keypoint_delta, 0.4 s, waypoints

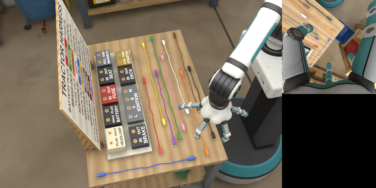R 203 923 480, 2 100 6, -16 6 -99, 131, tips 0 -74 147, 112 -36 129, 43 59 147, -43 59 147, -112 -36 129. Base. Camera 1171, -4 84 55, 100 5 0

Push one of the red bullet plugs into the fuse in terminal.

R422526529538495469478503547t500510500i500500500m489486500r511486500l500500500 B500500500
